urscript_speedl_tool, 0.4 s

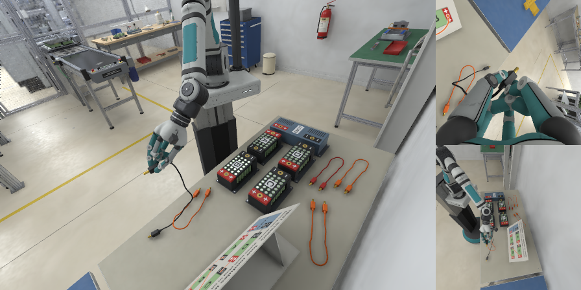R -247 434 454, -58 68 -45, -66 -6 75, 12, tips 0 -16 152, -14 5 113, 6 12 149, -6 11 147, 21 7 89. Base. Camera 805, -7 64 77, 99 12 0

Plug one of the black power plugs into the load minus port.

speedl(in_tool([0.160, 0.022, -0.163, 0.19, 0.12, 0.02]), a=5)
rq_move(242)
set_thumb([0.000, 0.000, 0.000])
set_index([0.000, 0.000, 0.000])
set_middle([0.000, 0.000, 0.000])
set_ring([0.000, 0.000, 0.000])
set_little([0.000, 0.000, 0.000])
set_base([0.000, 0.000, 0.000])
